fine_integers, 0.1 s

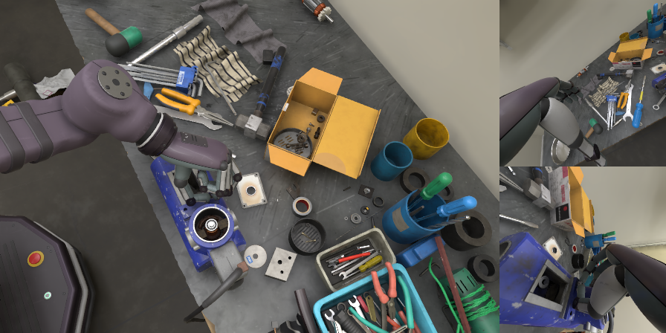R 700 -209 104, -10 -58 -81, 98 -22 4, 0, tips 17 31 120, 18 50 122, 7 36 67, -9 35 60, -22 34 53. L 611 174 333, 0 0 -100, -100 0 0, 114, tips 15 24 137, 21 -109 141, 4 -109 140, -13 -110 136, -28 -111 118. Camera 622 -391 690, 26 33 -91, 87 -49 7
69988,-20874,10358,20751,16454,-6388,0,1659,3134,12042,1761,4960,12233,719,3587,6750,-898,3487,5973,-2207,3366,5309,61088,17426,33297,22192,-22205,-25,11420,1505,2439,13741,2105,-10924,14063,401,-10934,14050,-1255,-11002,13594,-2807,-11110,11814

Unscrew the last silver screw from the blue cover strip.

70063,-20770,10161,17753,19156,-5297,12,1754,3935,11842,1925,4010,11742,719,3787,6550,-897,3555,5768,-2306,3426,5217,61086,17444,33288,22208,-22213,-8,11420,1505,2439,13741,2105,-10924,14062,401,-10934,14050,-1255,-11002,13594,-2807,-11110,11814
